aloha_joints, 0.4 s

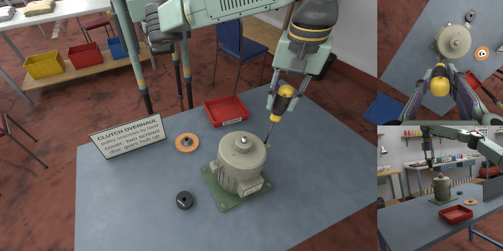R joints 12 119 -91 50 -67 108 89, 816 171 326, 0 0 -100, -73 -68 0, 31. Torso joints 617. Base. Camera 1074 -124 628, -66 16 -74, 32 95 -8
[0.203, 2.078, -1.588, 0.872, -1.166, 1.877, 1.549, 0.26, 0.617, 0.000, 0.000, 0.000]

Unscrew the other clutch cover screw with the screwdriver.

[0.215, 2.039, -1.510, 0.891, -1.233, 1.901, 0.640, 0.18, 0.616, 0.000, 0.000, 0.000]
